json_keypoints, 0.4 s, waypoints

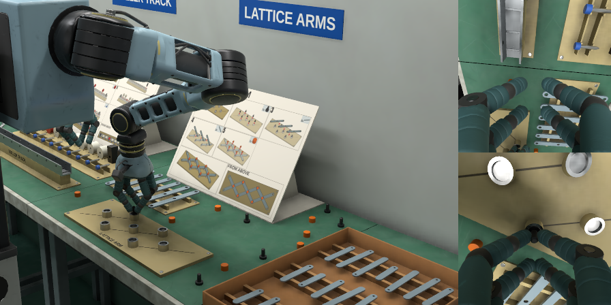R 311 51 42, 8 6 -99, -49 87 1, 5, tips 19 -11 131, 19 10 131, -19 7 131, -19 -7 130. L 326 336 131, 1 -14 -99, 100 9 0, 14, tips 19 15 131, 19 -15 131, -19 -15 131, -19 15 131. Base. Camera -491 -1167 662, 63 70 -32, 74 -67 1
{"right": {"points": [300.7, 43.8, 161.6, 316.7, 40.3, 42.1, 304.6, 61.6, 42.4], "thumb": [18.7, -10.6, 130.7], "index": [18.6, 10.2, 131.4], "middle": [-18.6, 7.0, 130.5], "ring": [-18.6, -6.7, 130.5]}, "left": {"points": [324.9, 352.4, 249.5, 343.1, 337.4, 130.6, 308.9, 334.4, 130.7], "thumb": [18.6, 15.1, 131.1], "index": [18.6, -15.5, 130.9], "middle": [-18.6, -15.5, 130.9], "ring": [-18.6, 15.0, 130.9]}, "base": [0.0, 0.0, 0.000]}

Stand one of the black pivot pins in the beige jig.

{"right": {"points": [301.1, 43.8, 164.6, 320.3, 34.7, 45.0, 301.8, 67.2, 45.4], "thumb": [19.0, -17.1, 130.9], "index": [18.6, 16.6, 131.5], "middle": [-18.6, 14.8, 130.7], "ring": [-18.6, -14.9, 130.6]}, "left": {"points": [324.8, 352.4, 249.6, 343.3, 337.4, 130.7, 308.5, 334.4, 130.8], "thumb": [18.6, 15.5, 130.7], "index": [18.6, -15.8, 131.0], "middle": [-18.6, -15.8, 131.0], "ring": [-18.6, 15.9, 130.9]}, "base": [-0.1, 0.0, 0.000]}
